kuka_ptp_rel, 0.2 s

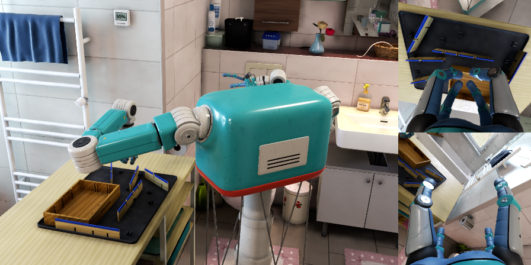R joints 32 37 -10 135 59 -68 100, 441 -119 1201, 59 75 -31, 79 -61 1, 126, tips 0 -73 123, 72 0 123, 0 72 123, -72 0 123. L joints 18 74 -14 129 -100 98 -118, 334 377 1012, 5 -4 -100, -97 -25 -4, 21, tips 0 21 121, 14 0 120, 0 -14 120, -14 0 120. Torso joints 530. Base. Camera -1138 797 1754, 83 -41 -38, -43 -90 1

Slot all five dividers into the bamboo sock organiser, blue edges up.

R: PTP_REL {A1 -0.19, A2 -0.04, A3 -0.08, A4 0.06, A5 -0.12, A6 0.10, A7 -0.08}
L: PTP_REL {A1 7.43, A2 -2.87, A3 -13.45, A4 -5.57, A5 -3.54, A6 2.28, A7 -1.88}
L: GRIP(25.4)
L: SET_thumb({thumb_x 0.0, thumb_y 6.4, thumb_z 2.2})
L: SET_index({index_x 7.3, index_y 0.0, index_z 3.7})
L: SET_middle({middle_x 0.0, middle_y -7.3, middle_z 3.7})
L: SET_ring({ring_x -7.2, ring_y 0.0, ring_z 3.7})
SET_torso({t1 1.1})
